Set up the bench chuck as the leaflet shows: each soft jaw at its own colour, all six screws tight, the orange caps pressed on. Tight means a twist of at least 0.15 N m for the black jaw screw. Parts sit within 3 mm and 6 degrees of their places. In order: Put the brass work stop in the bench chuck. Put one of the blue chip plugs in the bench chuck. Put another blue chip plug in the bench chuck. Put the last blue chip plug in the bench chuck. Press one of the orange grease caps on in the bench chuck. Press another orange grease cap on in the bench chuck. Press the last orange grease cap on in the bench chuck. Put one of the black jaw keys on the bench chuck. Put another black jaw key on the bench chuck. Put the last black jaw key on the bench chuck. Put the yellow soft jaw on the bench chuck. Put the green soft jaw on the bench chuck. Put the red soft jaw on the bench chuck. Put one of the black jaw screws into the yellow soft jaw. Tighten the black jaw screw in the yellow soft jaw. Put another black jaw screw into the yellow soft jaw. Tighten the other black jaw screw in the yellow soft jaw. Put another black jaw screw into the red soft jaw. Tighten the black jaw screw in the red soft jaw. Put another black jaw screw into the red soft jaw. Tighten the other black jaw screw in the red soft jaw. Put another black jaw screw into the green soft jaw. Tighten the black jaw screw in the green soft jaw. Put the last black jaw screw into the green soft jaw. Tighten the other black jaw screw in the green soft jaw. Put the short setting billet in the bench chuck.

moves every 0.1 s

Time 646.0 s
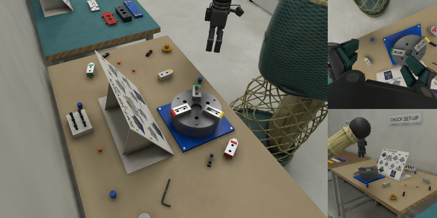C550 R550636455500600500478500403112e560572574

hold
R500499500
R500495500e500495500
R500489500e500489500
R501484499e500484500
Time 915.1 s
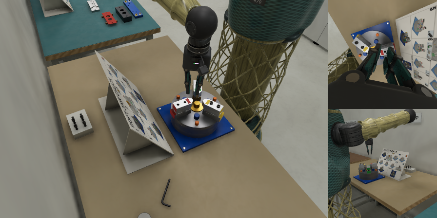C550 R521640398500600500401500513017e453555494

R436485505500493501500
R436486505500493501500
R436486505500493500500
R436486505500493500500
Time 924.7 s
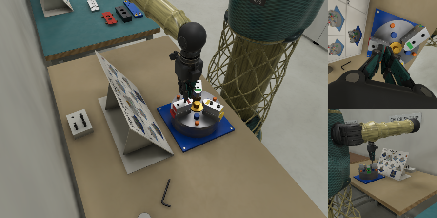C550 R520657406500600500590500543006e449574499

R501505500
R500505500
R500505500
R501505500e499507501
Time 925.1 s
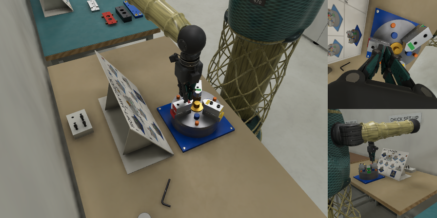C550 R521660406500600500590500543006e449575499

R501506500e499507501
R500506500
R500505500
R501505500
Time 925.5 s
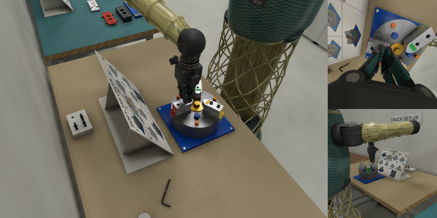C550 R521662406500600500590500543006e449577499

R501505500
R500505500
R500505500
R500503500
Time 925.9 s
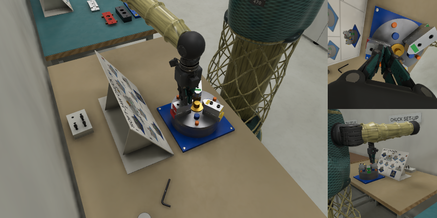C550 R521664406500600500590500543005e449578499

hold
hold
R500501500500511500500
R501501500500524500500
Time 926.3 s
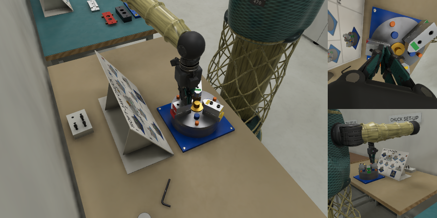C550 R521665406500600500595500531004e449578499

R501501500500535500500
R501501500500544500500
R500501500500549499500e499509502
R500501500500550499500
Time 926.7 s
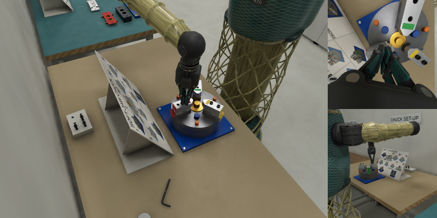C550 R521665406500600500594500465003e449579499

R500501500500550499500e500507500
R500501500500550500500
R501501500501550500500e500504500
R500501500501550499500
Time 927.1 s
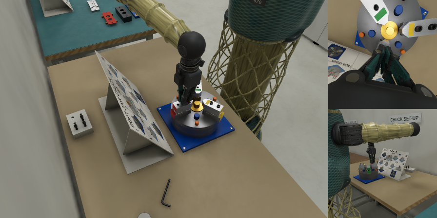C550 R521665406500600500544500410003e448581499

R500501500500550499500e500506501
R500501500500550500500
R500501500500550500500e499506502
R500501500500549500500
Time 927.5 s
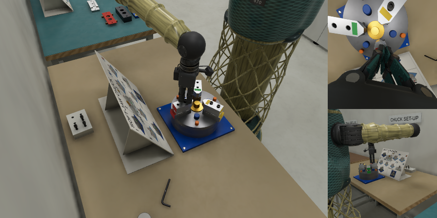C550 R521665406500600500469500405003e448583499

R500501500500549500500
R500501500500550499500e500505501
R500501500500550499500
R500501500500549500500e500508501
